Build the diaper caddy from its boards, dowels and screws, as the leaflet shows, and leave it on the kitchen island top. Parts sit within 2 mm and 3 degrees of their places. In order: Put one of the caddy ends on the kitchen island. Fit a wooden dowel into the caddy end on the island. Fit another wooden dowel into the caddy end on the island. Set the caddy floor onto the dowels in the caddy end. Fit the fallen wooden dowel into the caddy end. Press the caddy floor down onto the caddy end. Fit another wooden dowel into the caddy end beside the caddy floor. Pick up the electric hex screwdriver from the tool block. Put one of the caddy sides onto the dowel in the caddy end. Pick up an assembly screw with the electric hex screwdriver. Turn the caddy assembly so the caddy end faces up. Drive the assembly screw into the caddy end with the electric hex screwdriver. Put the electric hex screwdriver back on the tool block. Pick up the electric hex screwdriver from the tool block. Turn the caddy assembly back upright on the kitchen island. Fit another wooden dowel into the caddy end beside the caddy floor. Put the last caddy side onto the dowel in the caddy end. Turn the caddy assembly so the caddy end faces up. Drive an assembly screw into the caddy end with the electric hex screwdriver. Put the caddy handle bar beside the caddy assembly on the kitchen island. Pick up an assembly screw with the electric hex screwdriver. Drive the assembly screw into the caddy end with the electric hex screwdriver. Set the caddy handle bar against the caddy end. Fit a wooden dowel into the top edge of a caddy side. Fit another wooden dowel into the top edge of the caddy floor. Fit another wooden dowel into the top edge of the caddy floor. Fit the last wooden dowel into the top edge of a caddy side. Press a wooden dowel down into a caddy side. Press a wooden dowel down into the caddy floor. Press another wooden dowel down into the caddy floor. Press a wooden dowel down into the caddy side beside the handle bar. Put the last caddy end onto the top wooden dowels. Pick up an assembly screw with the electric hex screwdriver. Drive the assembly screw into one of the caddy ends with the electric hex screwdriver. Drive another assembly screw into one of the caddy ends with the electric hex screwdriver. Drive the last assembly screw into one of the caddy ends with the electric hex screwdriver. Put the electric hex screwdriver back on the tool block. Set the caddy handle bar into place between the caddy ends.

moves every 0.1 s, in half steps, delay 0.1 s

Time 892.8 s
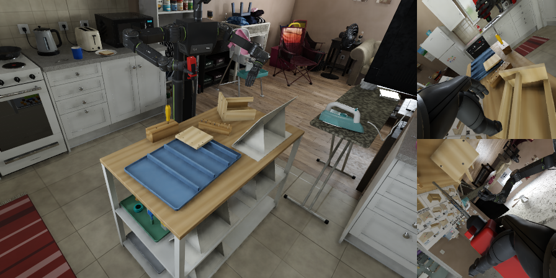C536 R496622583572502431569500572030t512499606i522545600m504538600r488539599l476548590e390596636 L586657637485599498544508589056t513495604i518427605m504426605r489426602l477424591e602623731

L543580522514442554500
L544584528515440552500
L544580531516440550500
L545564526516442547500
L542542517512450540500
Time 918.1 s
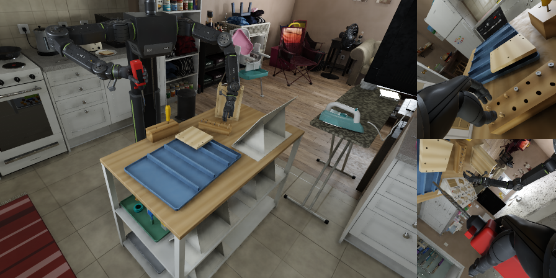C536 R442607501578502437563500578030t512499606i522545600m504538600r488539599l476548590e331580545 L546692576500600499522501598021t513477605i519444605m506443605r491466556l482467550e536590641

hold
hold
hold
hold
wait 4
L499506504
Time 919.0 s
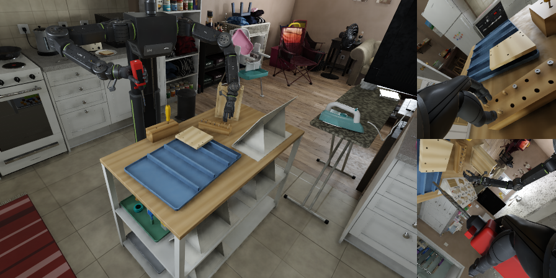C536 R442607501578502437563500578030t512499606i522545600m504538600r488539599l476548590e331581545 L546692576500600501521499598021t513477605i519444605m506443605r491466556l482467550e536590641

L499516504
L501528503
L501534503497500501500e491546503
L501534503e491546503
L502530504e490540508
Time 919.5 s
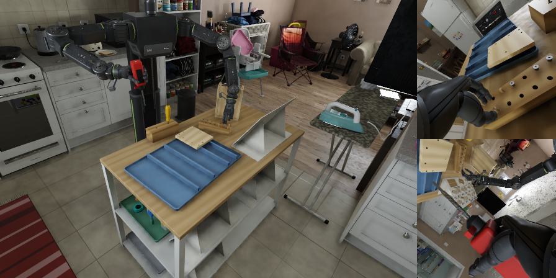C536 R442607501578502437563500578030t512499606i522545600m504538600r488539599l476548590e331580545 L546698576500600500521500598021t513477605i519444605m506443605r491466556l482467550e535597641

L501522506e492530502
L501514503e493522503
hold
hold
hold
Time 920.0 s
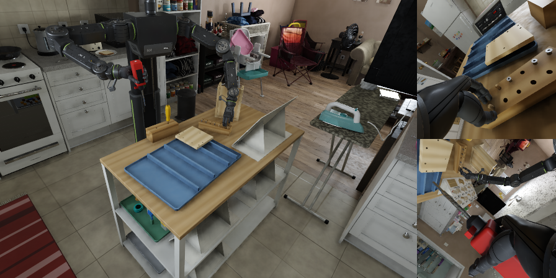C536 R442607501578502437563500578030t512499606i522545600m504538600r488539599l476548590e331580545 L546701576500600499521501598021t513477605i519444605m506443605r491466556l482467550e534601642

Li501499500
hold
Lt500497500i500502500m500502500
Lt500495500i500504500m500504500
hold
Lt500499500i500505500m500504501
Li500505500m500504500
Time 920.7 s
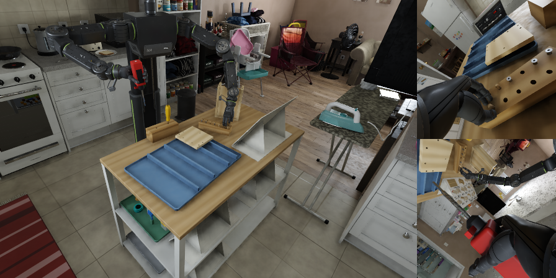C536 R442607501578502437563500578030t512499606i522545600m504538600r488539599l476548590e331580545 L546701576500600499521501598015t513475605i520448605m506447605r491466556l482467550e534601642

L499502502t500501500i500505500m500505500
Li500505500m500505500
Li500506500m500505500
L499502504i500506500m500505500
Li500506500m500505500
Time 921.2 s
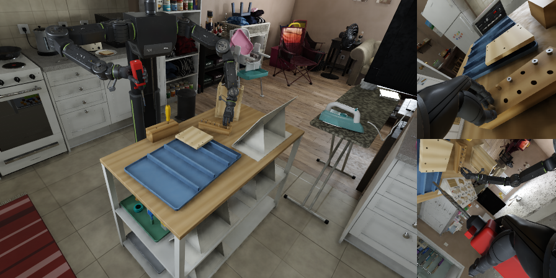C536 R442607501578502437563500578030t512499606i522545600m504538600r488539599l476548590e331580545 L546701576500600499521501598010t513476605i520454606m506454605r491466556l482467550e534601642

Lt500493498i499502498m500501499r500500499
Lt500490498i499503498m499502499r500500497l500500498
hold
L499498502l501500498
L500496500r500500498l501500498
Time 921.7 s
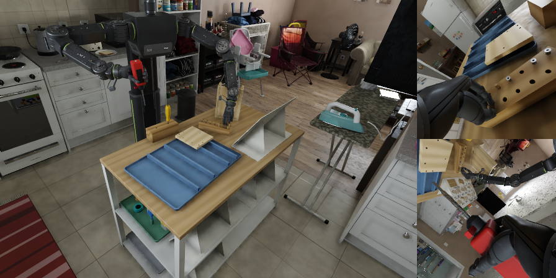C536 R442607501578501437563500578030t512499606i522545600m504538600r488539599l476548590e331581545 L546701577500600500521500598002t512472604i520457605m505457604r492466553l482467548e534600642

L500492500i499502499m500501499r500500498
Lt500497499l500500498
Li499503499r500499499l500499499
hold
hold
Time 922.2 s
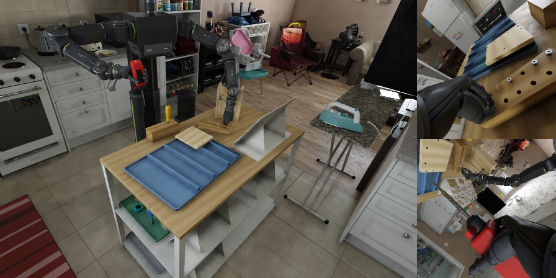C536 R442607501578502437563500578030t512499606i522545600m504538600r488539599l476548590e331580545 L546700576500600499521501598001t512470604i520456605m505458604r492465551l482466546e534600642

L501478503
L499458502t500499500i500501500
L501452503t500501500i500499500m500499500
L499462504i500499500
L499476504t500502500i500498500m500498500
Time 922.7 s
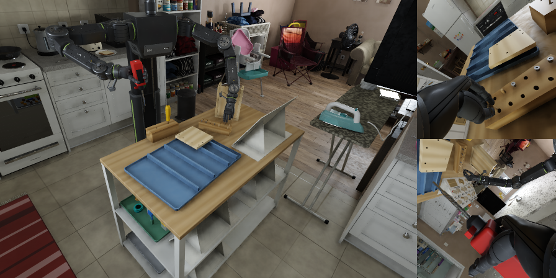C536 R442607501578502437563500578030t512499606i522545600m504538600r488539599l476548590e331580545 L546694576500600499521501598003t512471604i520455605m505457604r492465551l482466546e536593644

Lt500502500i500497500m500497500
Lt500504500i500496500m500495500
Lt500507500i500490500m500489501r500500502l500500501
Lt501505500i500491500m500490501
Li500493500m500492501
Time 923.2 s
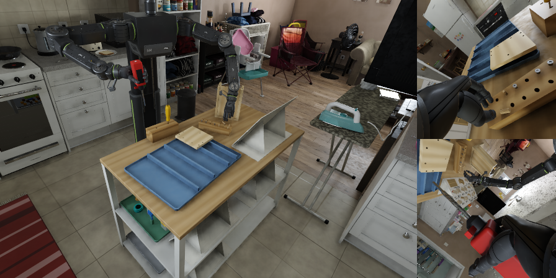C536 R442607501578502437563500578030t512499606i522545600m504538600r488539599l476548590e331580545 L546692576500600499521501598018t512477604i520447605m505447605r492465552l482466547e537592644

Lr500500502l500500501
Ll500500501
Lr500500502l500500501
Ll500500501
Ll500500501
Lr500501501
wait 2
Ll501501501
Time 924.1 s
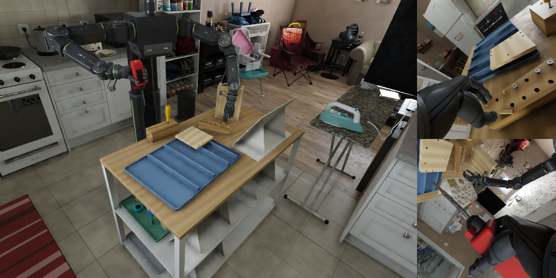C536 R442607501578502437563500578030t512499606i522545600m504538600r488539599l476548590e331580545 L546692576500600499521501598022t513478604i520444605m505444605r492466556l482467549e537592644

hold
L499500502501500498500
L499506502
L499514502
L501526503
L501534503
L501536503
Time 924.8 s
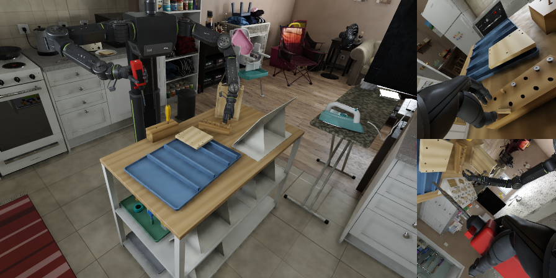C536 R442607501578502437563500578030t512499606i522545600m504538600r488539599l476548590e331580545 L546696576500600500521500598022t513478604i520444605m505444605r492466556l482467550e535595642

L499530504
L498522503
L498516503
hold
hold
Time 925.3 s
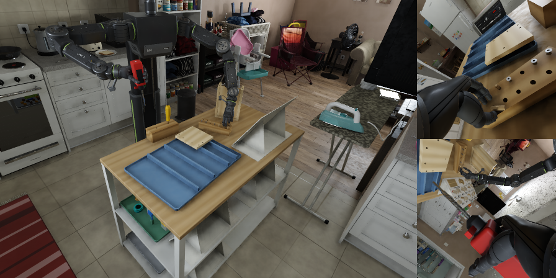C536 R442607501578502437563500578030t512499606i522545600m504538600r488539599l476548590e331580545 L546701576500600500521500598022t513478604i520444605m505444605r492466556l482467550e534600642

Lm501499500
Li500499500
hold
Li500498501
Lt500496501i500503501m500504501
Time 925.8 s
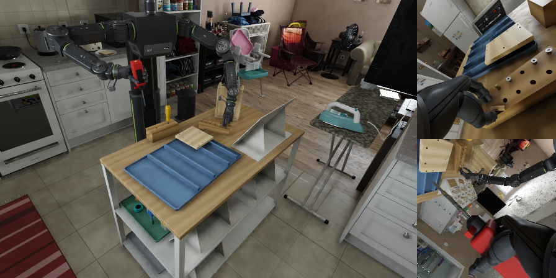C536 R442607501578502437563500578030t512499606i522545600m504538600r488539599l476548590e331580545 L546701576500600500521500598022t513478604i520444605m506443605r492466556l482467550e534600642

hold
Lt500496500i500505500m500505500
Lt500499500i500507500m500506500
Lm500506499
Li500507500m500506500
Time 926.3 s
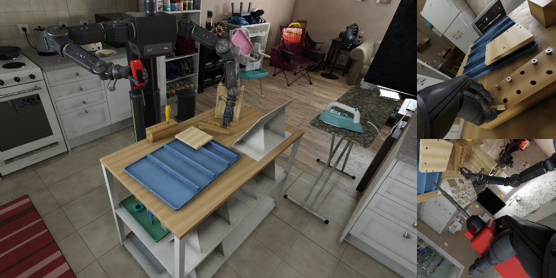C536 R442607501578502437563500578030t512499606i522545600m504538600r488539599l476548590e331580545 L546701576500600500521500598014t513476605i520449606m506451605r492466556l482467550e534600642

Li500508499m500506500
Li500509499m500505500
Lt500496499i499504498m500501499
Lt500491498i499505498m499502498r500500498l500500499
L501502506t500491498l500500498
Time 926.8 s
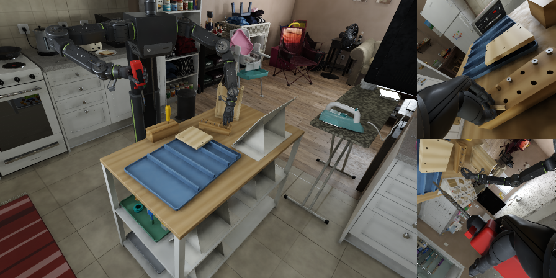C536 R442607501578502437563500578030t512499606i522545600m504538600r488539599l476548590e331580545 L546701576501600500521500598005t513474604i520457605m505456604r492466555l482467550e534600642

L501498503r500500497
L501492503i499503499m500501500l500500498
L501486503t501496499r500500498l500500498
L499480504r500500498
L499474504i500501500r500499498l500499498
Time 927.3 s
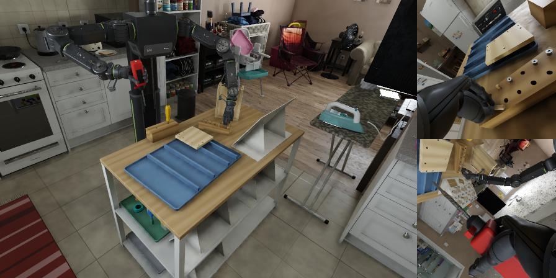C536 R442607501578502437563500578030t512499606i522545600m504538600r488539599l476548590e331581545 L546700576501600500521500598000t513468603i519459604m505458604r492467552l482467546e535599642

L498472503l500499499
L499472502t500501501i501500501m500500501r500500504l500501504
L499478502t500499501
Lt500498501
Lt500497501
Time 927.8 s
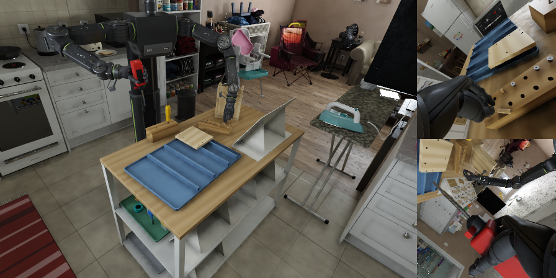C536 R442607501578502437563500578030t512499606i522545600m504538600r488539599l476548590e331580545 L546695576501600500521500598000t513467604i520458605m505458605r492466555l482468550e536594643

Lt500496500
L501496503t500497500i500499500
L501488503t500502500i500494501m501495501
L501484503t500509500i500489500m500489500
L499486504t500512500i500489500m500487500
